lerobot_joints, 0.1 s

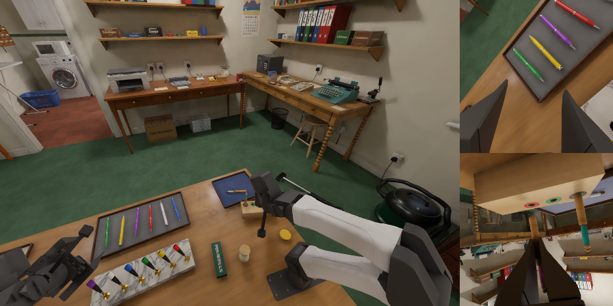R joints 22 -39 150 21 124 24, 318 -283 99, 79 -28 -55, 32 95 -3, 9. L joints -28 -55 156 37 67 106, 293 305 117, 72 -5 -69, -58 -59 -57, 75. Camera -77 -26 661, 77 -24 -59, -29 -96 0
{"right_j1.pos": 21.9, "right_j2.pos": -39.3, "right_j3.pos": 150.1, "right_j4.pos": 20.7, "right_j5.pos": 123.8, "right_j6.pos": 24.1, "right_grip.pos": 12, "left_j1.pos": -27.9, "left_j2.pos": -54.9, "left_j3.pos": 155.8, "left_j4.pos": 37.2, "left_j5.pos": 67.5, "left_j6.pos": 105.7, "left_grip.pos": 100}

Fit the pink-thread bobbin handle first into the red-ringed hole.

{"right_j1.pos": 20.2, "right_j2.pos": -39.3, "right_j3.pos": 153.2, "right_j4.pos": 15.8, "right_j5.pos": 121.5, "right_j6.pos": 22.8, "right_grip.pos": 0, "left_j1.pos": -27.9, "left_j2.pos": -54.9, "left_j3.pos": 155.8, "left_j4.pos": 37.2, "left_j5.pos": 67.5, "left_j6.pos": 105.7, "left_grip.pos": 100}
